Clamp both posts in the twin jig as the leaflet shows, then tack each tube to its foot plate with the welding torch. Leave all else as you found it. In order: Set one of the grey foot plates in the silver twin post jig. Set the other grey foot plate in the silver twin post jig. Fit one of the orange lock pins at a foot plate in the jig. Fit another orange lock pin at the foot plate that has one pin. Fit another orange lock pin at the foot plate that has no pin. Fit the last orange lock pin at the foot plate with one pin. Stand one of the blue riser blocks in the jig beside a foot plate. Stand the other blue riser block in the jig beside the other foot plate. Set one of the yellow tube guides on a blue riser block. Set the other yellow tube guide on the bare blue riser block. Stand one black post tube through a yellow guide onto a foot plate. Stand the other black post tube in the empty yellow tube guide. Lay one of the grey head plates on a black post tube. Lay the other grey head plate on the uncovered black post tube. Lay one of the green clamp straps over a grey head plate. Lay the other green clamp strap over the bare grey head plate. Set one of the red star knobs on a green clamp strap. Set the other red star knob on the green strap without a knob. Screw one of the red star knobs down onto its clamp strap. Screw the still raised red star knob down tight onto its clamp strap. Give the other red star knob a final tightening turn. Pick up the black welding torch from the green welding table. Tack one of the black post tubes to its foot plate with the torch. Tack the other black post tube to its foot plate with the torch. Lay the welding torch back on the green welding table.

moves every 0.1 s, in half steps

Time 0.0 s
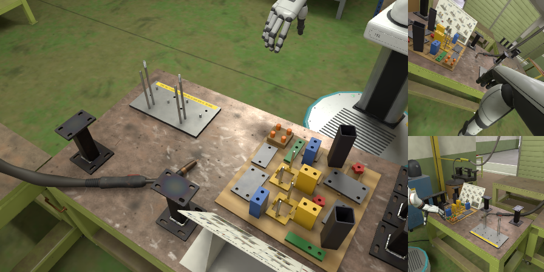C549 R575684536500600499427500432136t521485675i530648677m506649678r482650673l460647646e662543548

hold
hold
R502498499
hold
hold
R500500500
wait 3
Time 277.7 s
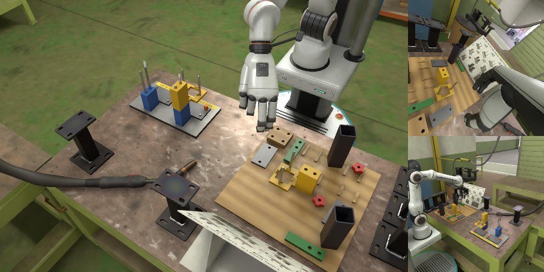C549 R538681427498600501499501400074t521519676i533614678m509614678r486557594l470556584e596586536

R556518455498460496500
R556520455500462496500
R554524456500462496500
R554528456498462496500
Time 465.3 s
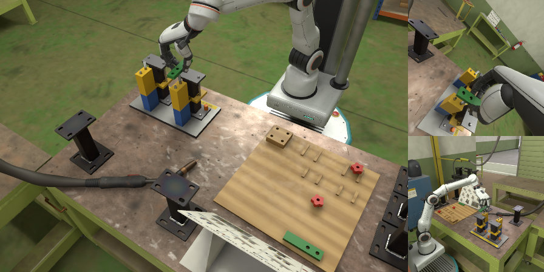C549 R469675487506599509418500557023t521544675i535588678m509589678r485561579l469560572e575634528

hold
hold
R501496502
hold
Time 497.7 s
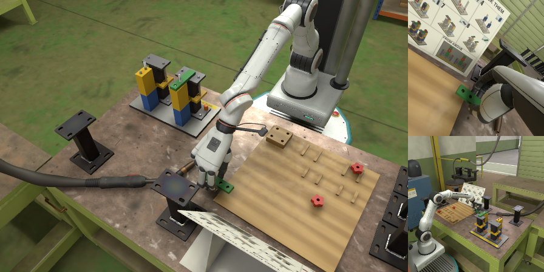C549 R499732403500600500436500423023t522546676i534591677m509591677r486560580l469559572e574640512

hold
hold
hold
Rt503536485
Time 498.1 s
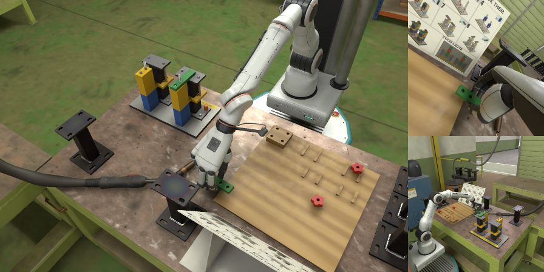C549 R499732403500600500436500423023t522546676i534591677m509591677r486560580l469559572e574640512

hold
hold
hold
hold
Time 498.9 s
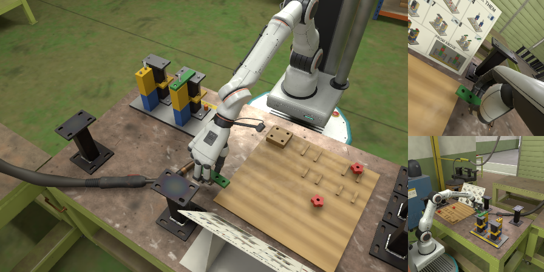C549 R495728408500600501431500428023t521546675i534591677m509591677r486560580l469559572e575639515

R456438560504524503500
R454434565504526503500
R453432568504530503500
R451432569504532503500
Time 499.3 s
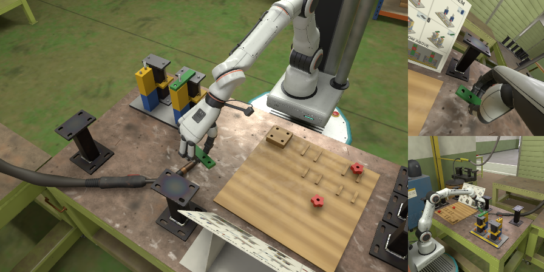C549 R485715421498600502418500443023t521546675i534591677m509591677r486560580l469559572e576636521

R450432567506532504500
R450434567508534503500
R450432567507534501500
R451434569507534501500
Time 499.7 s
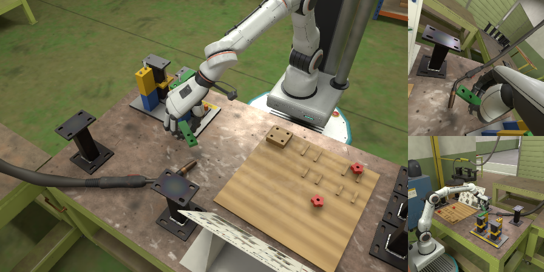C549 R475703434498600505407500462023t521546675i534591677m509591677r486560580l469559572e576635523

R449434569505532502500
R449436569504530500500
R448440572505526497500
R448444577505524496500
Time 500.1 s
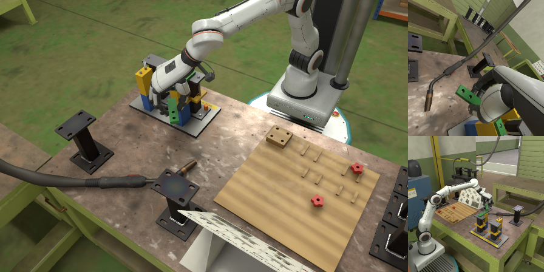C549 R462688451500600508401501487023t521546675i534591677m509591677r486560580l469559572e571637522

R451450582503526496500
R456456586503528496500
R457460590503530496500
R458464592504532498500
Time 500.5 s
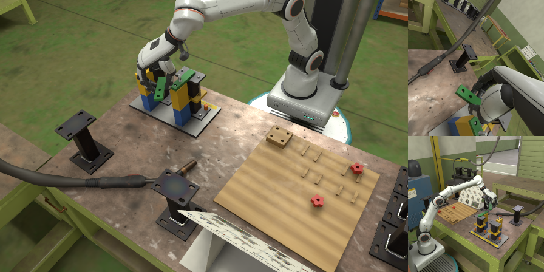C549 R452678469505600508400505508023t521546675i534591677m509591677r486560580l469559572e564640523

R459468594505534497500
R462472595505534497500
R465476597505534497500
R468478598504534500500t502536486i497479493
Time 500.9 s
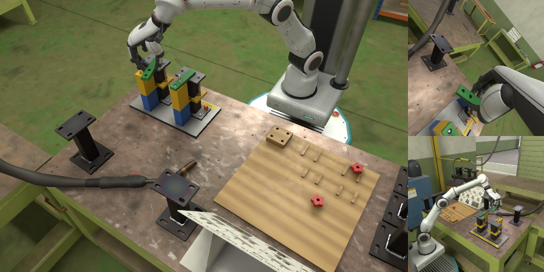C549 R444673486508599508405506530023t521546675i534591677m509591677r486560580l469559572e555645524

R470484597505532502500
R472492596504530505500
R481506579504522507500
R489516559504514507500
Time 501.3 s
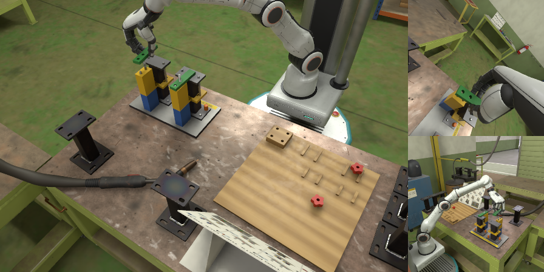C549 R437672508507599507415502553023t520545676i534590677m509591677r486560580l469559572e551646527

R496522529503506505500
R500524509
R504514498
R504502498t505536486
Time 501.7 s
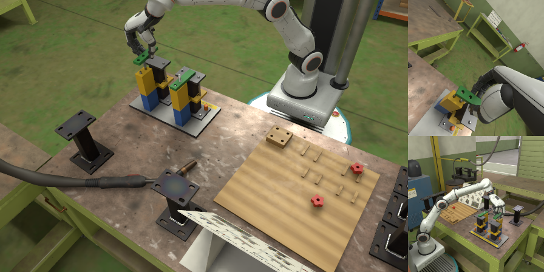C549 R436677512506600508416500555023t520545676i534589677m509591677r486560580l469559572e554644530

hold
hold
hold
hold
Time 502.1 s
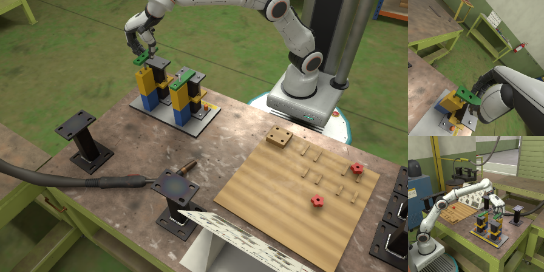C549 R436677512505599508416500555023t520545676i534589677m509591677r486560580l469559572e554643530

hold
R504494500
hold
hold
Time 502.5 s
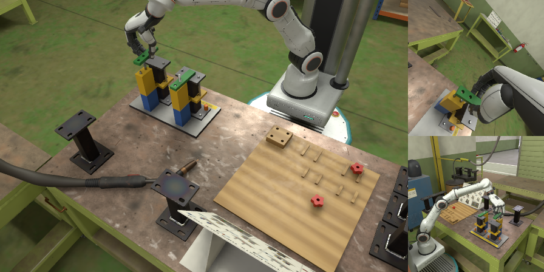C549 R436676512505599509416500555023t520545676i534589677m509591677r486560580l469559572e554643530

hold
hold
hold
hold
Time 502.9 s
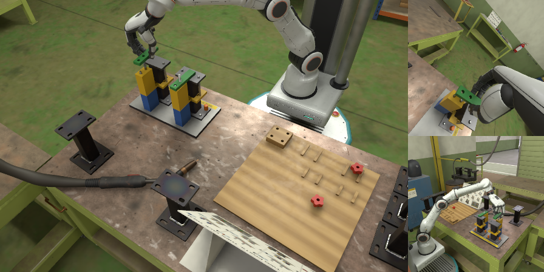C549 R436677512505599509416500555023t520545676i534589677m509591677r486560580l469559572e554643530

hold
Rt506537485
hold
hold
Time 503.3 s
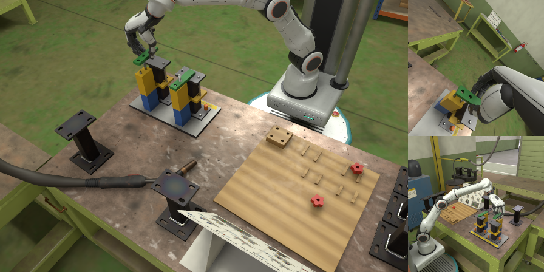C549 R436677512505599509416500555023t521545676i534590677m509590677r486560580l469559572e554643530

hold
hold
hold
hold
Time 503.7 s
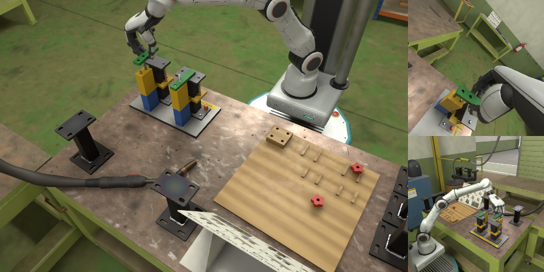C549 R436677512505599509416500555023t521545676i534590677m509590677r486560580l469559572e554643530

hold
hold
hold
hold
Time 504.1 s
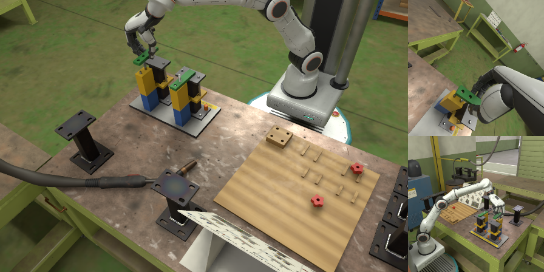C549 R436677512505599509416500555023t521545676i534590677m509590677r486560580l469559572e554643530

hold
hold
hold
hold
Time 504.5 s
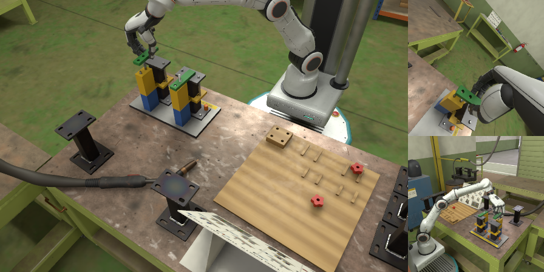C549 R436677512505599509416500555023t521545676i534590677m509590677r486560580l469559572e554643530

hold
R503498501498504501500
R503502501496508502500
R501504502
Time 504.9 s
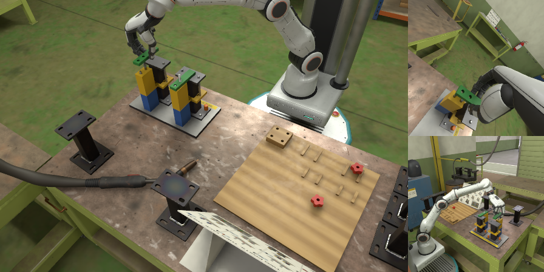C549 R436677512505600507418500557023t521545676i534590677m509590677r486560580l469559572e554643530

R501504502
R503506501
R503506501
R503504501
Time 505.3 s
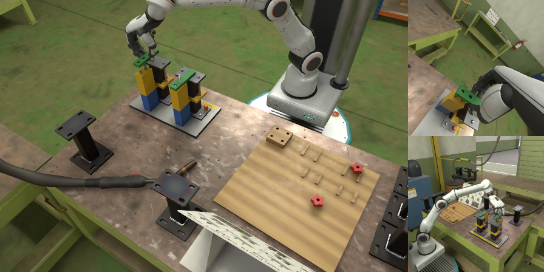C549 R436679512505600507418500558023t521545676i534590677m509590677r486560580l469559572e554643530

R503504501
hold
hold
hold
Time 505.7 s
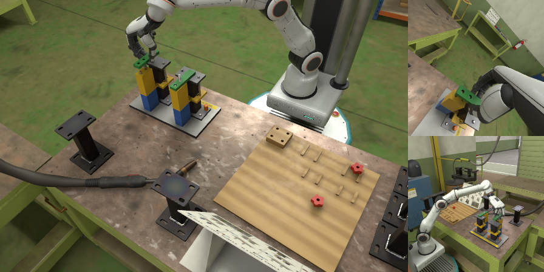C549 R436680512505600507418500558023t521545676i534590677m509590677r486560580l469559572e555643530

R503506501
R503516501
R503520501
R503516501
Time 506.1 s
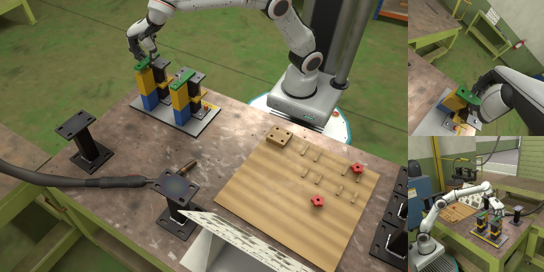C549 R436684512505600507418500558023t521545676i534590677m509590677r486560580l469559572e556642530

R503514501
R503510501
R503508501
R503506501
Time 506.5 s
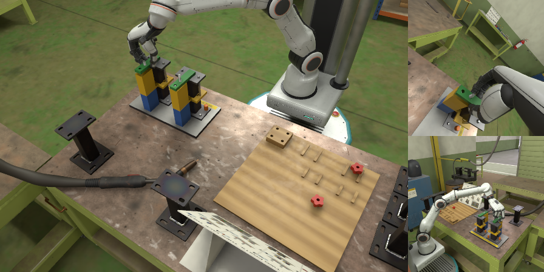C549 R436687512505600507418500558023t521545676i534590677m509590677r486560580l469559572e556642531

R503506501
hold
hold
R502502499
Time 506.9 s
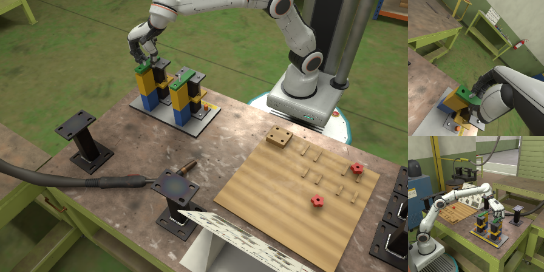C549 R436687512504600507418500558023t521545676i534590677m509590677r486560580l469559572e557641531

R501498497
R500498500500494500500
R500500500500488500500
R504500503500490500500
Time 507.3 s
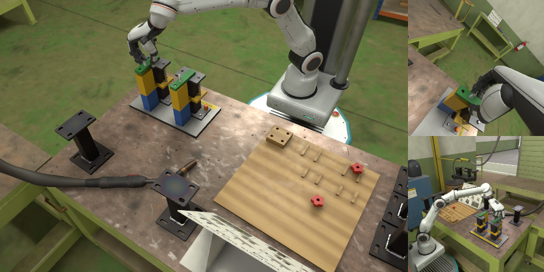C549 R435687512504600507417500555023t521545676i534590677m509590677r486560580l469559572e557641531

R504496505
R505494502500506500500
R505496502500514500500
R504496500500518500500
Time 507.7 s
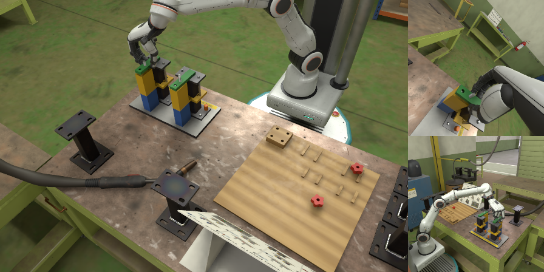C549 R436687512505600507418500557023t522545676i534590677m509590677r486560580l469559572e557641531

R504496498500518500500
R504496498500512500500
R501496497
R499496498502492499500
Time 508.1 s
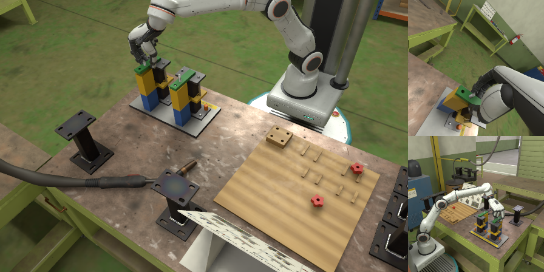C549 R436687512505600506423500564023t521545676i534590677m509590677r486560580l469559572e555643529

R499496498500484500500
R501496502500480500500
R501496502500478500500
R502496504499486503500i496479493
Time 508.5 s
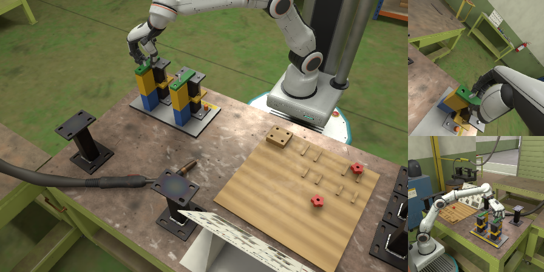C549 R435687512505600508415500553023t522545676i534590678m508590677r486560580l469559572e557641531

R504496505
R506496504498510501500
R506496504500518500500
R504498500
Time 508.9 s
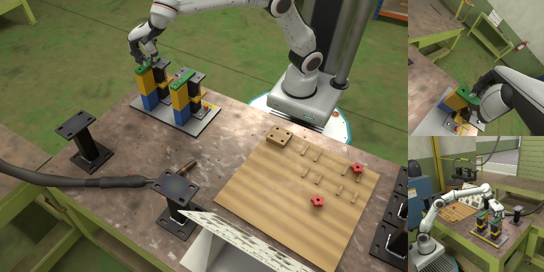C549 R436687512504600507417500556023t522545676i533590678m508590677r486560580l469559572e557641531

R502498499500504500500
R502500499
R502502499
R503500501
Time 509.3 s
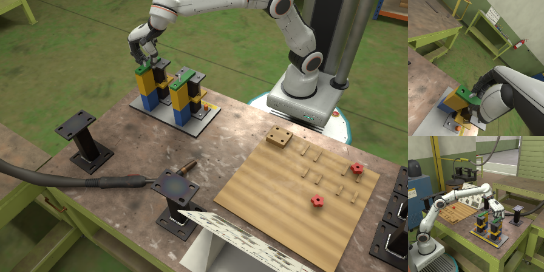C549 R436688512505600507419500558023t522545676i533590678m508590677r486560580l469559572e557641531

Rt503537485m500482492
hold
hold
R503500501t501523493i498487496m499489496
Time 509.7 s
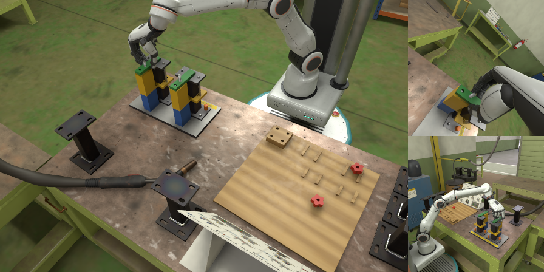C549 R436688512505600507419500558023t522545676i533590678m509590677r486560580l469559572e557641531

Rt500504499i500498499m500498499
Rt500499500i500501500m500501500
Rt500499500i500502500m500502500
Rt500499499i500502500m500502500
